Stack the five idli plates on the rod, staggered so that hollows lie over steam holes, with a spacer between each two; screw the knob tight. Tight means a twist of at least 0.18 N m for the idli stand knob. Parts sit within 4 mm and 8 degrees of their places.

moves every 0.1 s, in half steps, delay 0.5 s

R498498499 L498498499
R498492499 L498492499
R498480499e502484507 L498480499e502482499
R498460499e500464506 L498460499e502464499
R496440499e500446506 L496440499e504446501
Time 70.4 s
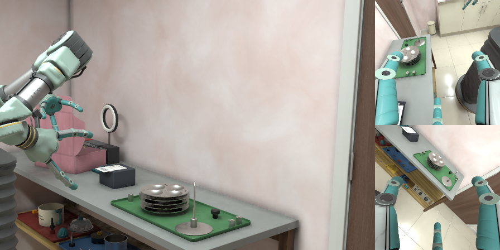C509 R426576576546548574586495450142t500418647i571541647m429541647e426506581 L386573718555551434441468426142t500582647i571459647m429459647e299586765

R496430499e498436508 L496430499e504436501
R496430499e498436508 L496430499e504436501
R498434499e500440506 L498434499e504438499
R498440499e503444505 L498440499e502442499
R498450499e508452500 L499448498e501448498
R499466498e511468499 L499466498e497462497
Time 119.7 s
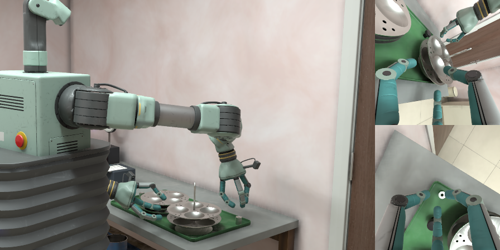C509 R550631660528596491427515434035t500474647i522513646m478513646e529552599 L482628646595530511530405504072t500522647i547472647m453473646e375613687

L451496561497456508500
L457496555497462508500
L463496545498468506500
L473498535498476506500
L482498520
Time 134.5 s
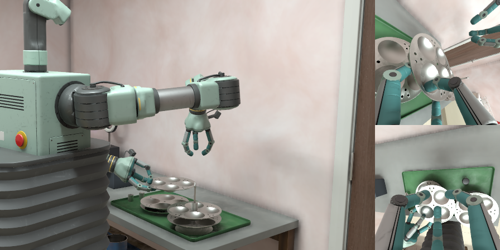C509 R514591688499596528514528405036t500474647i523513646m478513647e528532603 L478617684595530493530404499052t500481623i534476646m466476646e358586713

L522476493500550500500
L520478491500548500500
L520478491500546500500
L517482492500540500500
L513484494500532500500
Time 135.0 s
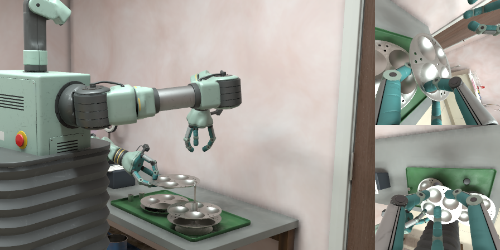C509 R514588687495596529518529406036t500474647i523513646m478513647e529531601 L482613682588530462527405489052t500480622i534476646m466476646e365572719

L508488495500522500500
hold
L499494497
hold
hold
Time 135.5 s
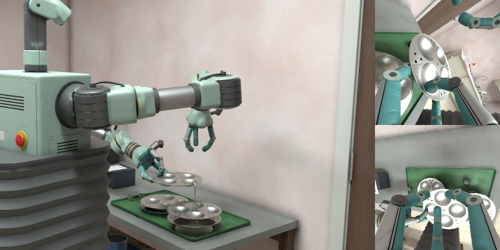C509 R514588687495596529518529406036t500474647i523513646m478513647e529531601 L486610681571530437523405481052t500481623i534476646m466476646e378565719

L505474484
L514454468
L531438439
L543442416
L553460396
L556478389e575490473
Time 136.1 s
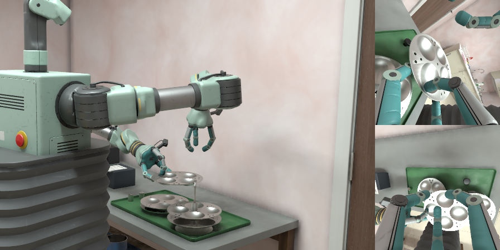C509 R514588687495596529518529406036t500474647i523513646m478513647e529531601 L487609680567530432521405479052t500481623i534476646m466476646e383563718

L552496398
L541506415
L525514447
L511520472
L501518491
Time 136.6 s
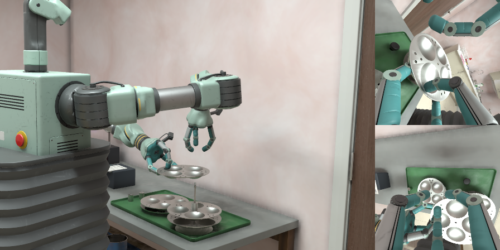C509 R514588687495596529518529406036t500474647i523513646m478513647e529531601 L494600669567530432521405479052t500480622i534476646m466476646e388558718

hold
hold
hold
hold
L497500498
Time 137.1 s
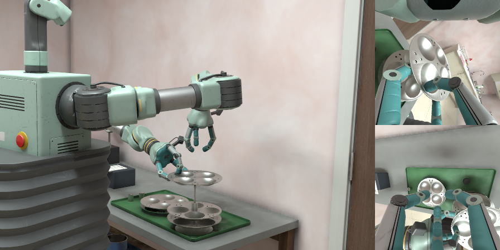C509 R514588687495596529518529406036t500474647i523513646m478513647e529531601 L502602654567530432521405479052t500481623i534476646m466476646e399559713

L496502499
L496504499
L496504499
L496506499
L497506498
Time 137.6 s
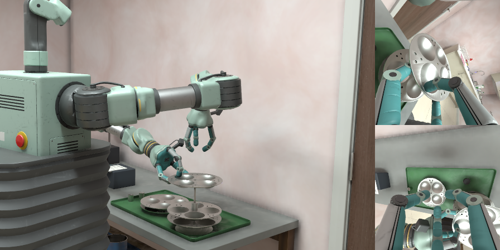C509 R514588687495596529518529406036t500474647i523513646m478513647e529531601 L502603654567530432521405479052t500481623i534476646m466476646e399561712

L498508499
L498506499
L497504501
hold
L496498499
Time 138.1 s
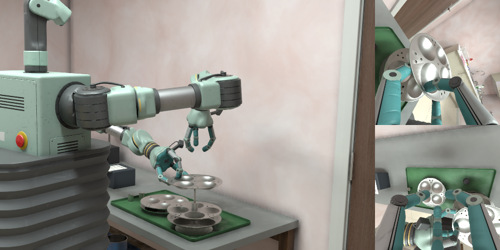C509 R514588687495596529518529406036t500474647i523513646m478513647e529531601 L502605654567530432521405479052t500481623i534476646m466476646e399562712

hold
hold
hold
L497516498
L497538498
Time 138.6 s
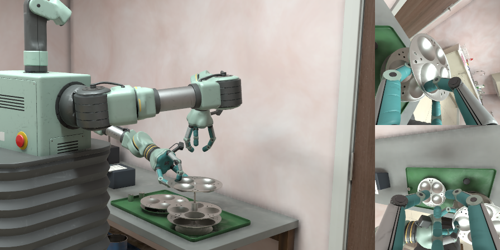C509 R514588687495596529518529406036t500474647i523513646m478513647e529531601 L502606654567530432521405479052t500481623i534476646m466476646e399563712

L497562498
L497572498
L497566501
L497552501
L497530501
L497514498
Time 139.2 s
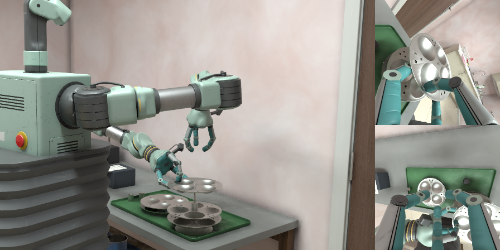C509 R514588687495596529518529406036t500474647i523513646m478513647e529531601 L502609654567530432521405479052t500480622i534476646m466476646e399565711

hold
hold
hold
hold
Lt500514516i513492500m487492500
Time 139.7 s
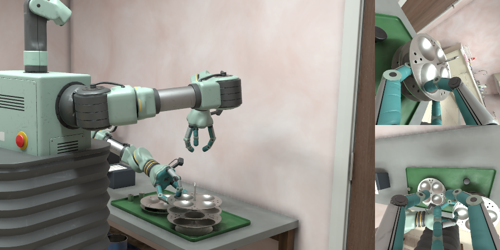C509 R514588687495596529518529406036t500474647i523513646m478513647e529531601 L502621654567530432521405479052t500481623i534476646m466476646e399575707

Lt500519519i515492501m485492501
Li515492500m485492500
Lt500511505i509497499m491497499
Lt500510502i502502499m498502499
Lt500510502i499504500m501504500
Lt500510501
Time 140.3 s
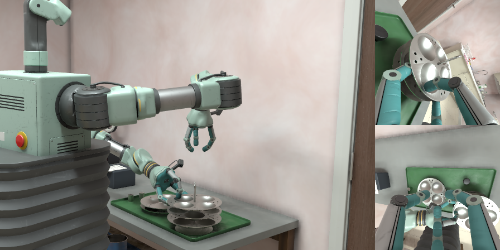C509 R514588687495596529518529406036t500474647i523513646m478513647e529531601 L502622653567530432521405479053t500482624i535476647m465475646e399576707

Lt500511501i498502500m502502500
Lt500513504
Lt500512505m501501500
hold
hold
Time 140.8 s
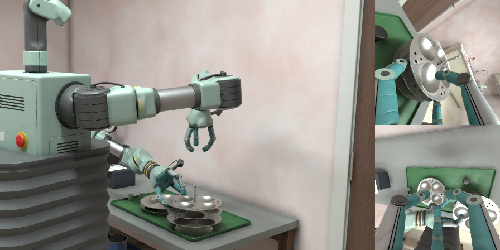C509 R514588687495596529518529406036t500474647i523513646m478513647e529531601 L502622653567530432521405479063t500505641i549471646m451470646e399576707

L479496517
R493498500 L460496536
R477510509 L438498555502496501500
R455524518 L424502558502490501500
R430542531 L416508545502478504500
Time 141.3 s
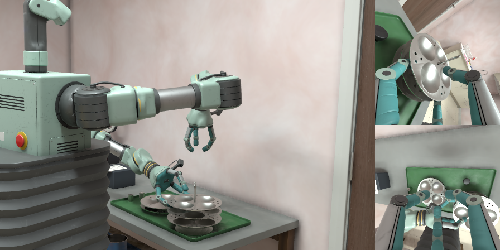C509 R514588687495596529518529406036t500474647i523513646m478513647e529531601 L502622654567530432521405479071t500522646i547473646m453472646e399576707

R410554539 L411514526501466506500
R397562545 L412516510503458507500
R390566548 L413518501505454508500
R390566548 L415518499505454508500
R389568549 L415518499505452508500e410530499
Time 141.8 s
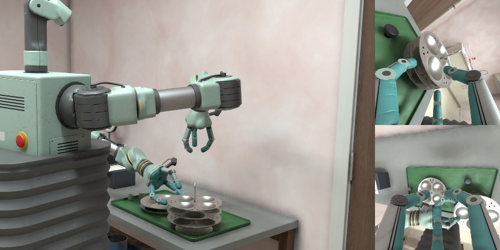C509 R512590688494596529518529406036t500474647i523513646m478513647e528532602 L495622660568530433522405479071t500523647i547473646m453473646e391575711

R390570548 L415518502505452508500
R389570549 L416520500505452508500
R389568549 L421520501505456508500
R390568548 L429518499505460508500
R390568548 L443514499504466505500
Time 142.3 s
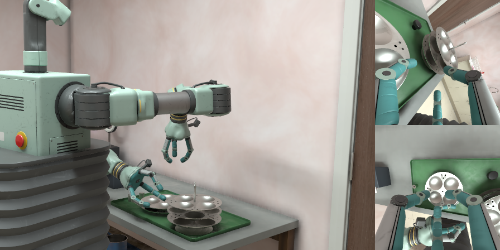C509 R492602697495596528518529406036t500474647i523513646m478513647e522539615 L478626664582535454531406484071t500523647i547473646m453473646e371577716

R393568547 L458508499502474504500
R407570540 L474504500
R425570530 L488500500502492501500
R455566518
R477558506
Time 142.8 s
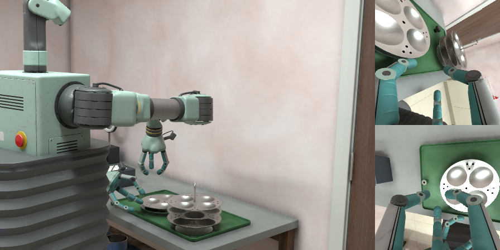C509 R471616707495596528518529406036t500474647i523513646m478513647e510549631 L462630665590541482540409493071t500523647i547473646m453473646e354586713

R494538498
R499518497 L501498496
hold
hold
hold
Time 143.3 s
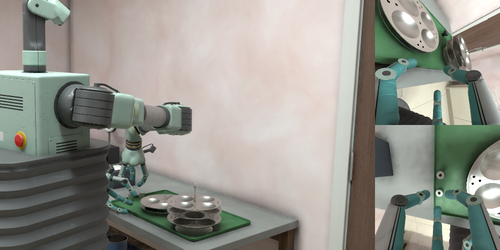C509 R453631715495596528518529406036t500474647i523513646m478513647e495559641 L457632666590542493542409497071t500523647i547473646m453473646e349590710

hold
hold
hold
R503496495 L502498497
L503498495
hold
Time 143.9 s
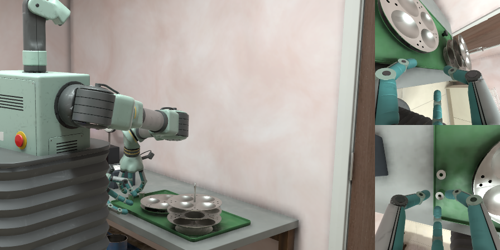C509 R452636715495596529518529406036t500474647i523513646m478513647e493562642 L457632666590542493542409497071t500523647i547473646m453473646e349590710

L502498497
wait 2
R498516496t500505500i496498501m505497500
R498534496
R498544496t500505500i496498500m505497500
R499538497t500505500i495497500m505497500
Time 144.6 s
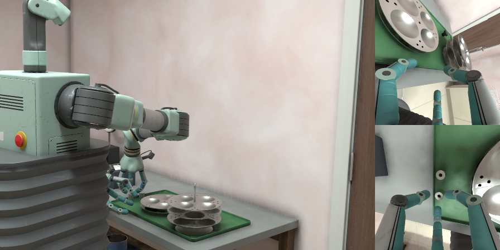C509 R452636715495596529518529406036t500474647i523513646m478513647e494562641 L457632666590542493542409497071t500523647i547473646m453473646e349590710

R499524497t500505500i495497500m505497500
Rt500505500i495497500m505497500
Rt500499500i495497500m505497500
Ri495497499m501499499
Rt500505498i495497497m506497497
R501496496t500511496i490495494m511494494
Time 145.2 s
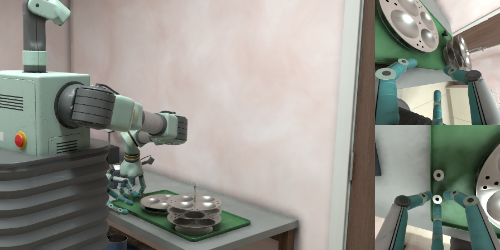C509 R452641715495596528518529406025t500480647i518511647m483510647e492566641 L457632666590542493542409497071t500523647i547473646m453473646e349590710

R499476497t500513495i489495493m513493493
R503454492t500510496m513493493
R520434473500502500500i489494494m513492492
R542426446497504501500
R565430418496508499500
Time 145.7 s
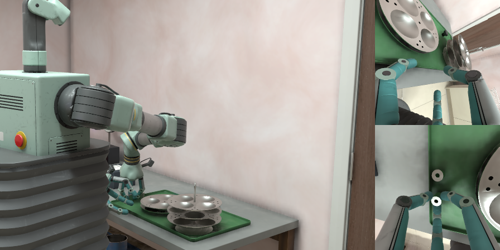C509 R452643715495596529518529406018t500481647i514507647m486508647e492567641 L457632666590542493542409497071t500523647i547473646m453473646e349590710

R579434401494510501500
R586438394494510501500t500510495i487494493m514491492
R588440390493510500500t500511495i485493492m516490491
R588440390493512500500t500512494i484492491m517489490
R587442389493512500500
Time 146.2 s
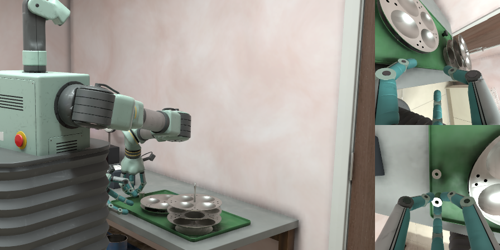C509 R454635712495596528517529406015t500485646i514507646m487508647e497562639 L457632666590542493542409497071t500523647i547473646m453473646e349590710

R587442389493512500500
R586442391493510500500i484493491
R586442391493510500500
R586442391493512500500
R586442391494512498500
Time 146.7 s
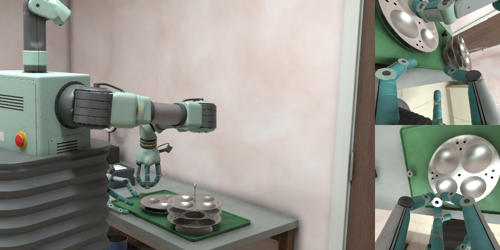C509 R471623693497597525511525404015t500485646i513507646m487508647e516552624 L457632666590542493542409497071t500523647i547473646m453473646e349590710

R586442391494512498500t500508497i489495495m513492493
R586444391493510500500
R583444394493510500500m513491493
R576452406493510500500t500508496
R564462420496508499500
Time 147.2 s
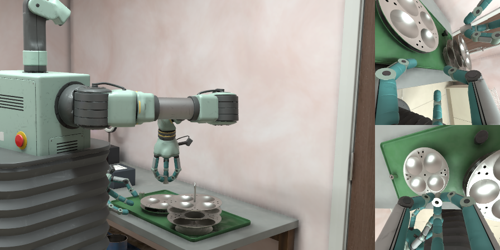C509 R489612671499598521503521402015t500485646i513507646m486508647e529543602 L457632665590542493542409497071t500523647i547473646m453473646e349590710

R541488445496506499500
R522508469
R506516487
hold
hold
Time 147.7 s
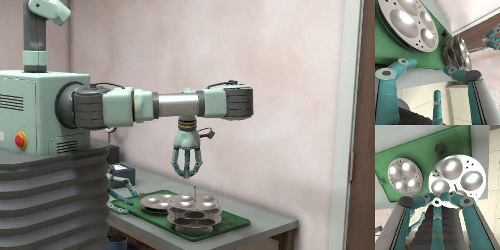C509 R506601650500598518496518402015t500485646i513508646m486508647e535535576 L457632665590542493542409497071t500523647i547473646m453473646e349590710

R497498501
hold
hold
hold
hold
